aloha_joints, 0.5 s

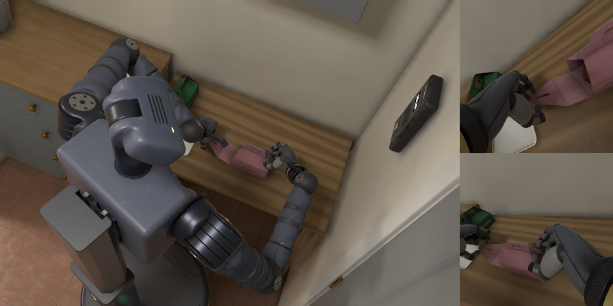R joints 16 24 -18 93 68 -61 9, 522 -90 94, -22 68 -70, 95 31 0, 8, tips 18 31 106, 18 63 108, 6 44 75, -10 40 66, -21 39 59. L joints 70 32 -114 114 23 -82 121, 454 112 43, 2 -5 -100, -95 -32 0, 16, tips 17 -24 107, 17 -67 108, 6 -44 68, -10 -41 61, -21 -40 55. Torso joints 768. Base. Camera -217 -401 1448, 42 26 -87, 67 -74 10
[1.229, 0.559, -1.985, 1.994, 0.403, -1.437, 2.120, 0.16, 0.017, -0.024, 0.107, 0.017, -0.067, 0.108, 0.006, -0.044, 0.068, -0.010, -0.041, 0.061, -0.021, -0.040, 0.055, 0.281, 0.412, -0.320, 1.623, 1.180, -1.058, 0.160, 0.08, 0.018, 0.031, 0.106, 0.018, 0.063, 0.108, 0.006, 0.044, 0.075, -0.010, 0.040, 0.066, -0.021, 0.039, 0.059, 0.768, 0.000, 0.000, 0.000]

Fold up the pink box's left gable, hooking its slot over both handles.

[1.237, 0.612, -1.915, 2.070, 0.347, -1.360, 2.189, 0.13, 0.017, -0.026, 0.107, 0.017, -0.064, 0.108, 0.006, -0.044, 0.067, -0.010, -0.041, 0.060, -0.021, -0.040, 0.055, 0.281, 0.412, -0.320, 1.622, 1.180, -1.058, 0.160, 0.08, 0.018, 0.030, 0.106, 0.017, 0.063, 0.108, 0.006, 0.044, 0.075, -0.010, 0.040, 0.066, -0.021, 0.039, 0.059, 0.768, 0.000, 0.000, 0.000]
